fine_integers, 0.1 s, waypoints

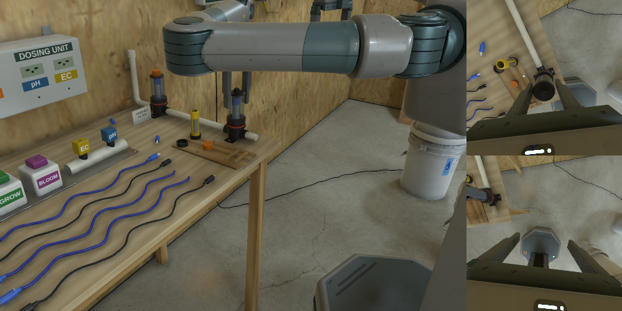R 442 13 1037, 0 0 -100, 0 -100 0, 128. L 538 294 901, 0 1 -100, 1 -100 -1, 59. Base. Camera -275 974 1294, 68 -56 -48, -63 -78 1
44195,1258,103665,31392,11,-22,12800,53814,29359,90084,-31354,-168,-52,5945,0,0,0

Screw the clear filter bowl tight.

44220,1268,103665,31403,10,-5,12800,53843,29454,90121,-28609,-12962,-61,5944,20,1,-3
